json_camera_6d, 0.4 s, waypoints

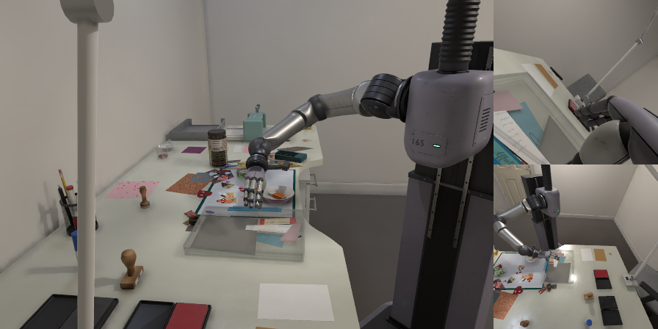R 29 110 943, -5 99 -16, -16 -16 -97, 81, tips 13 -11 103, 18 88 105, 3 89 106, -10 90 102. Camera 487, -4 -94 -34
{"arm": {"position": [0.029, 0.110, 0.943], "rotation": [0.987, 0.020, -0.160, -0.155, -0.164, -0.974], "gripper": 0.081, "thumb": [0.013, -0.011, 0.103], "index": [0.018, 0.088, 0.105], "middle": [0.003, 0.089, 0.106], "ring": [-0.010, 0.090, 0.102]}}

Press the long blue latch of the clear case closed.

{"arm": {"position": [0.029, 0.114, 0.942], "rotation": [0.986, 0.020, -0.164, -0.159, -0.161, -0.974], "gripper": 0.081, "thumb": [0.013, -0.011, 0.104], "index": [0.018, 0.089, 0.105], "middle": [0.003, 0.089, 0.106], "ring": [-0.010, 0.091, 0.102]}}
